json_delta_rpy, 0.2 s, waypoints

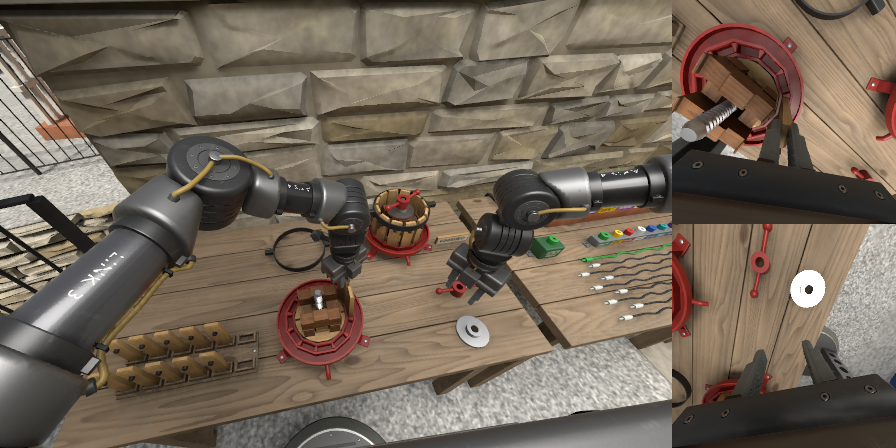R 400 -349 211, 0 1 -100, -83 -56 0, 50. L 486 -72 168, 0 0 -100, 56 -83 0, 11. Base. Camera 129 -9 775, 68 -8 -73, -12 -99 0

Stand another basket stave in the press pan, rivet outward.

{"right": {"position": {"x": 0.4, "y": 0.1, "z": -0.3}}, "left": {"position": {"x": -0.3, "y": -0.3, "z": 0.5}, "rotation": {"roll": 0.0, "pitch": -0.2, "yaw": -0.3}, "grip": 0.22}}
